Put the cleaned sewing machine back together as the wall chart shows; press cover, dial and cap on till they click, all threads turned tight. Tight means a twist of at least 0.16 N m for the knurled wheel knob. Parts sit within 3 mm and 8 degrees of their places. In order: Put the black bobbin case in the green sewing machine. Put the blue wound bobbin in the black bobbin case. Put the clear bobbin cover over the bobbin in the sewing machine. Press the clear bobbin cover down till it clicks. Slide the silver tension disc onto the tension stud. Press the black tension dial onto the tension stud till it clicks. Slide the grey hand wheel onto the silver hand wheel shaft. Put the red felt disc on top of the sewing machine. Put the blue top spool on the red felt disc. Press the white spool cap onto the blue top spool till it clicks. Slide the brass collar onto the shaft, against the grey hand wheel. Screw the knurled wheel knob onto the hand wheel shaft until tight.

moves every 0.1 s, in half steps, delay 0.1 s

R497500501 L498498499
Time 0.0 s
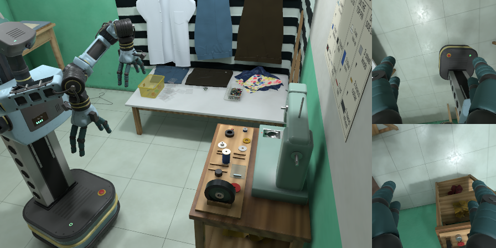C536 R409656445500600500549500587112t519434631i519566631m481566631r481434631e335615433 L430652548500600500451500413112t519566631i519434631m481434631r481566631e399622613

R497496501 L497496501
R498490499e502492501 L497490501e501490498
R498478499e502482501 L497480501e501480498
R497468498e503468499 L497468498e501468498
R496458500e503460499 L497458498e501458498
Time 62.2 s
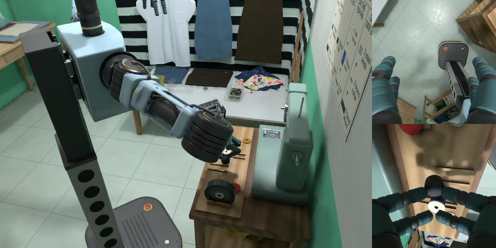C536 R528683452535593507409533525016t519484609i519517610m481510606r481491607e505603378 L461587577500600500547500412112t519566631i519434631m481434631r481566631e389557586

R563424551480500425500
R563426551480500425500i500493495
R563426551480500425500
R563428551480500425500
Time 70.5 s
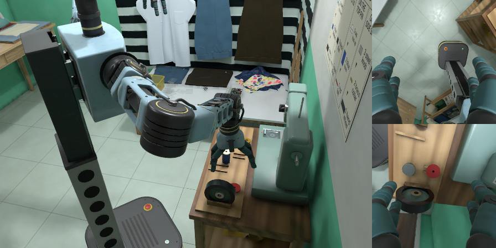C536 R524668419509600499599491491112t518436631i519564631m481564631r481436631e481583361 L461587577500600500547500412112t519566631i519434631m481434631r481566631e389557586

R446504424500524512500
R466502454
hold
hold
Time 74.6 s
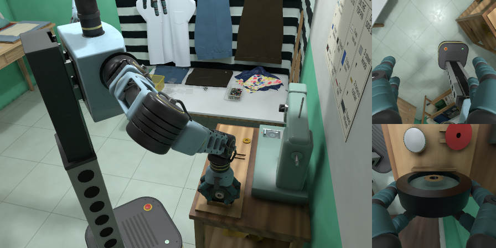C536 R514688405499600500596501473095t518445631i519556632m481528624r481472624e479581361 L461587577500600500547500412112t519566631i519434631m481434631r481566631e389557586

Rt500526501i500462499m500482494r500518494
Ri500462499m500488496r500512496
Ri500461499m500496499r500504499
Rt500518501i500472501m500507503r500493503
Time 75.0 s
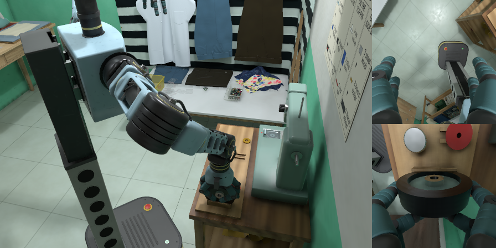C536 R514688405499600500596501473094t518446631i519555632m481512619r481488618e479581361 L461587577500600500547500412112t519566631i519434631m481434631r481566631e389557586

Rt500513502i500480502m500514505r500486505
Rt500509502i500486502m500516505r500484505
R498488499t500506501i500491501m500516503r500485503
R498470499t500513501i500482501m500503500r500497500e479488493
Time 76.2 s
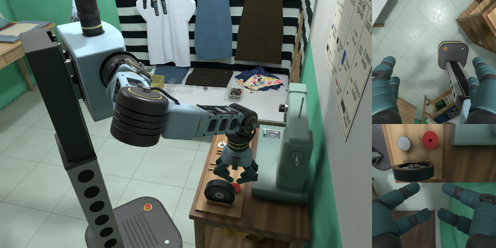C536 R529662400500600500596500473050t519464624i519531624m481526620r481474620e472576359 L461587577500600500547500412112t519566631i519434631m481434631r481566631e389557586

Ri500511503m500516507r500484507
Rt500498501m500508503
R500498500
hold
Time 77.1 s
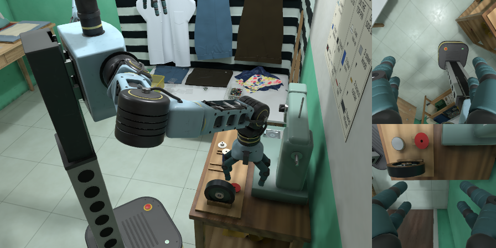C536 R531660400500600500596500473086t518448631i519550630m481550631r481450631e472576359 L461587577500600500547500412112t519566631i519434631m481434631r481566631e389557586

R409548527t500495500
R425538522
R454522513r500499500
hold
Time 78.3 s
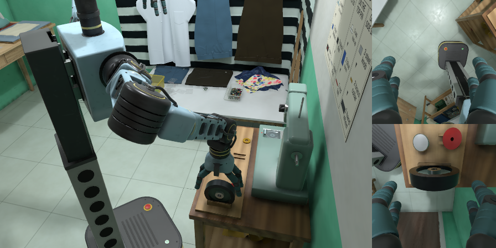C536 R514676405500600500596501473112t518436631i519565631m481564631r481436631e472575360 L461587577500600500547500412112t519566631i519434631m481434631r481566631e389557586

R497552498499500497500
R497546498
R498540499
R498528499
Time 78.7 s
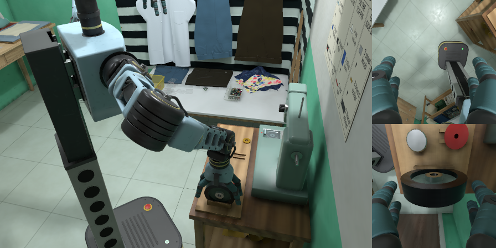C536 R514686405500600500596500472112t518436631i519565631m481564631r481436631e477579360 L461587577500600500547500412112t519566631i519434631m481434631r481566631e389557586

hold
hold
hold
Rt500506500i500494500m500495500r500506500
Rt500512500i500488500m500488500r500512500
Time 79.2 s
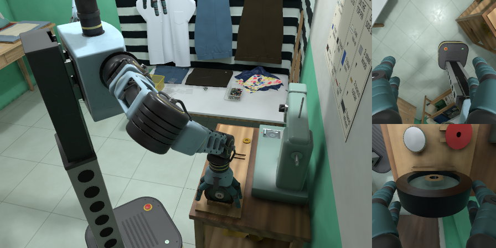C536 R513688405501600500596499472109t518438631i519563631m481563631r481437631e479581361 L461587577500600500547500412112t519566631i519434631m481434631r481566631e389557586

Rt500511500i500488500r500511500
Rt500511500i500489500m500490500r500511500
Rt500498500i500501500m500490499r500511499
Rt500499501i500498501m500491497r500508497
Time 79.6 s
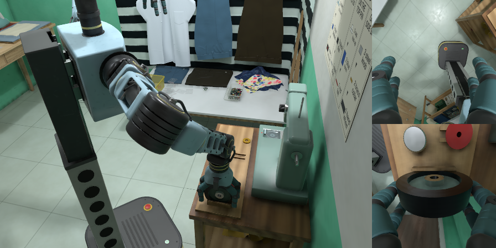C536 R513689405500600500596500472095t518445631i519557630m481551632r481449631e479581361 L461587577500600500547500412112t519566631i519434631m481434631r481566631e389557586

Rt500511501i500484502m500490501r500510501
Rt500522501i500470501m500479501r500520501
Rt500528499i500460498m500471498r500529498
Rt500527500i500460498
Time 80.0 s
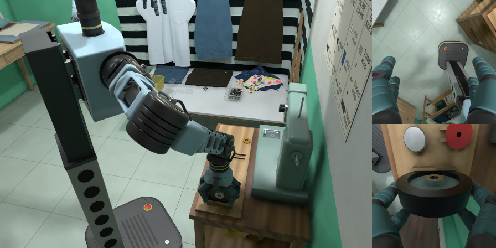C536 R513688405501600500596499472093t518446631i519556631m481534632r481466632e479581361 L461587577500600500547500412112t519566631i519434631m481434631r481566631e389557586

R500498500t500526500m500486497r500514497
Rt500525500m500496500r500505500
Rr500500501
hold
R500496500
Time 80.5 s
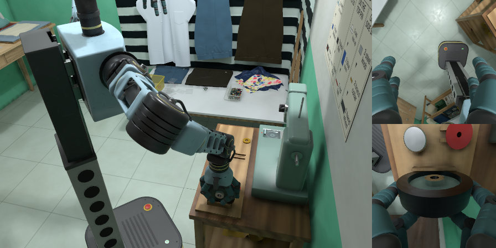C536 R513688405500600500596499473093t518447631i519556631m481517630r481483630e479581361 L461587577500600500547500412112t519566631i519434631m481434631r481566631e389557586

R500480500
R500458500
R505434498
R515420494e458470493
R538406489
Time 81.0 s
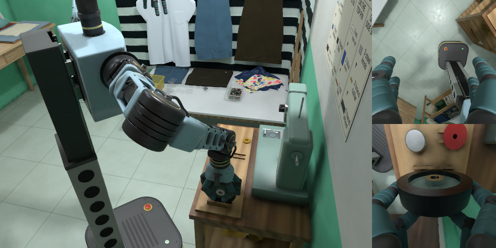C536 R514683405500600500596500472093t518447631i519556631m481517630r481483630e476578360 L461587577500600500547500412112t519566631i519434631m481434631r481566631e389557586

R561402482
R577404477
R584408474
R588414474500500500500
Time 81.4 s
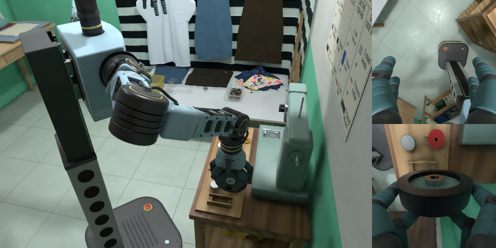C536 R525665401500600500596500473093t518447631i519556631m481517630r481483630e472575359 L461587577500600500548500412112t519566631i519434631m481434631r481566631e389557586

R592422471
R601444472
R609466470
R617484472
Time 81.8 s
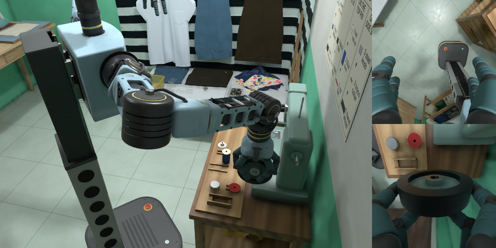C536 R540654397500600500596500473093t518447631i519556631m481517630r481483630e476578360 L461587577500600500547500412112t519566631i519434631m481434631r481566631e389557586

R616490473
R599494480
R574496487
R542496494
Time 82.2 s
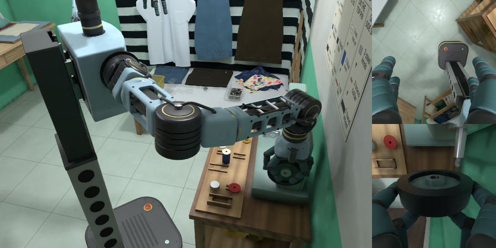C536 R562653391499600500596501473093t518447631i519556631m481517630r481483630e491591365 L461587577500600500547500412112t519566631i519434631m481434631r481566631e389557586

hold
R502496501
hold
hold
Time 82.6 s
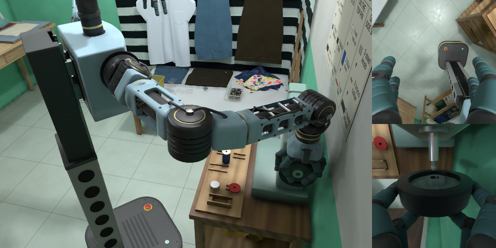C536 R566653391500600500596500473093t518447631i519556631m481517630r481483630e493593367 L461587577500600500547500412112t519566631i519434631m481434631r481566631e389557586

hold
hold
hold
R494492503
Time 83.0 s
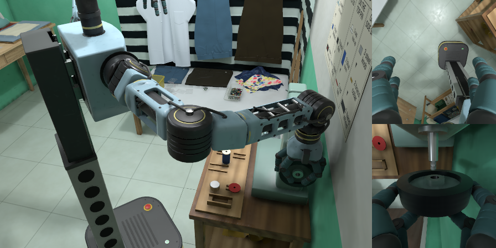C536 R566653391500600499596500473093t518447631i519556631m481517630r481483630e493592367 L461587577500600500547500412112t519566631i519434631m481434631r481566631e389557586

hold
hold
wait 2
R498494503
R498494508503500499500
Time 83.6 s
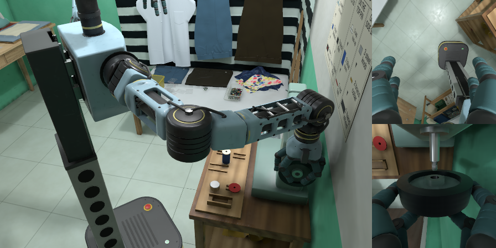C536 R566653391500600499596500473093t518447631i519556631m481517630r481483630e493592366 L461587577500600500547500412112t519566631i519434631m481434631r481566631e389557586

R500494512
R501494514
R501494514
R501494514503500499500
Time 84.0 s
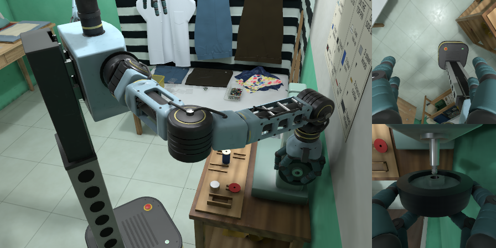C536 R566653392500600500596500473093t518447631i519556631m481517630r481483630e493593367 L461587577500600500547500412112t519566631i519434631m481434631r481566631e389557586

R498494515
R498494515
R498494515
R501494514
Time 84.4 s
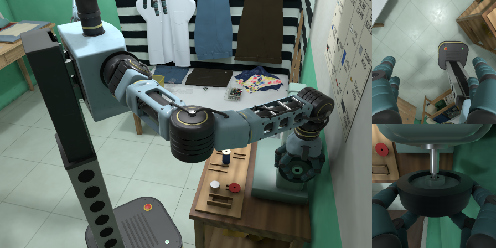C536 R567653395500600501596500473093t518447631i519556631m481517630r481483630e494594368 L461587577500600500547500412112t519566631i519434631m481434631r481566631e389557586

R501494514
R501494514
R499494513
R499494513
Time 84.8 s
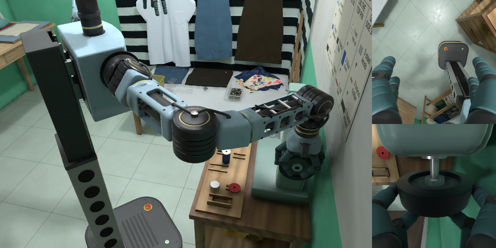C536 R567653398500600501596500473093t518447631i519556631m481517630r481483630e496595369 L461587577500600500547500412112t519566631i519434631m481434631r481566631e389557586

R501494514
R500494516
R500494516
R501494514
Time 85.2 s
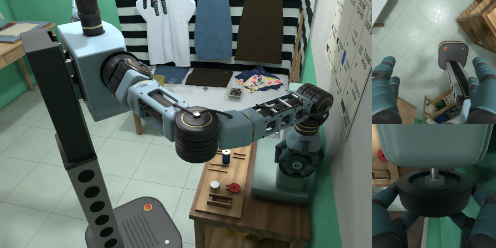C536 R568653399500600501596500473093t518447631i519556631m481517630r481483630e497596369 L461587577500600500547500412112t519566631i519434631m481434631r481566631e389557586

R501494514
R499494513
R501494514
R501494514
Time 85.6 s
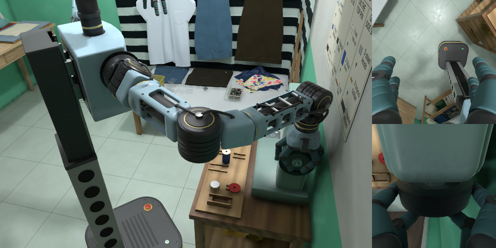C536 R569653402500600501596500473093t518447631i519556631m481517630r481483630e498597370 L461587577500600500547500412112t519566631i519434631m481434631r481566631e389557586

R500494512
R498494508
hold
hold
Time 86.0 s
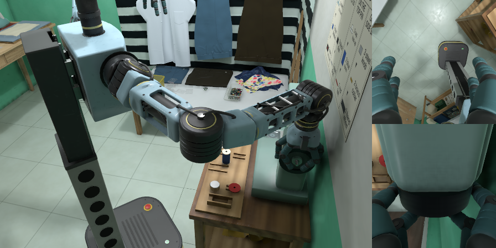C536 R569653403500600501596500472093t518447631i519556631m481517630r481483630e499598371 L461587577500600500547500412112t519566631i519434631m481434631r481566631e389557586

hold
R496496503t500519501i500470501
R497496501500500500500t500506501i500490502
Rt500499500i500501500m500501500r500499500
R497496501t500497500i500503500m500503501r500497501
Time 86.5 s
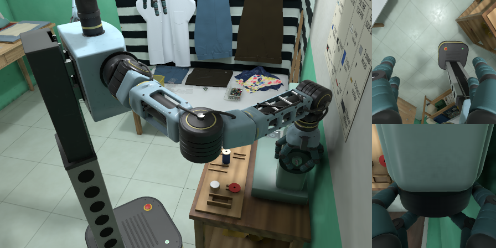C536 R569653403500600501596500472096t518446631i519557631m481517630r481483630e499598371 L461587577500600500548500412112t519566631i519434631m481434631r481566631e389557586

Rt500495500i500504500m500505502r500495502
Rt500488500i500510500m500531506r500469506
Rt500491500i500507500m500537503r500463503
Rt500497500i500503500m500534499r500466499
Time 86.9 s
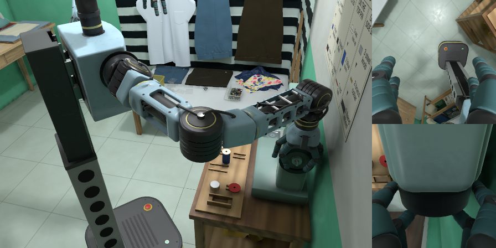C536 R569652404500600501596500472112t518436631i519564631m481533635r481467635e499598371 L461587577500600500548500412112t519566631i519434631m481434631r481566631e389557586

Ri500498500m500522496r500479496
Ri500498500m500513497r500488497
R497488501m500507498r500493498
R497474501m500504499
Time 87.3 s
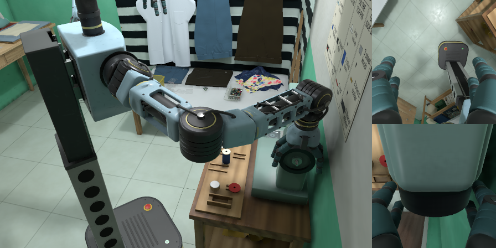C536 R569652404500600501596500472112t518436631i519564631m481562632r481439632e499598371 L461587577500600500547500412112t519566631i519434631m481434631r481566631e389557586

R498448499m500502499r500497499
R497428498
R497422498
R496432500
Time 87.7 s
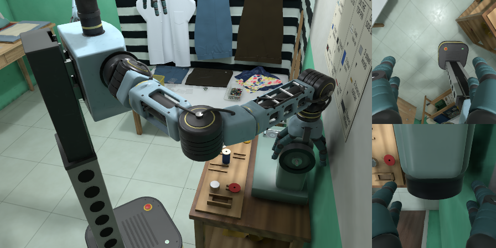C536 R569642403500600501596500472112t518436631i519564631m481564631r481436631e499596371 L461587577500600500547500412112t519566631i519434631m481434631r481566631e389557586

R497458501
hold
hold
hold
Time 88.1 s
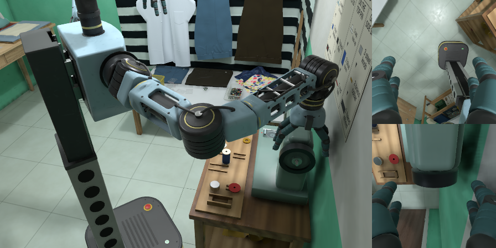C536 R569637403500600501596500472112t518436631i519564631m481564631r481436631e500596372 L461587577500600500547500412112t519566631i519434631m481434631r481566631e389557586

hold
R481488505498492499500t501512500i500488500m500488500r500512500
R459480511498482499500
R425480522495466497500t500511500i500488500m500489500r500511500
R396490529493452496500t500511498i500489499m500490499r500510499
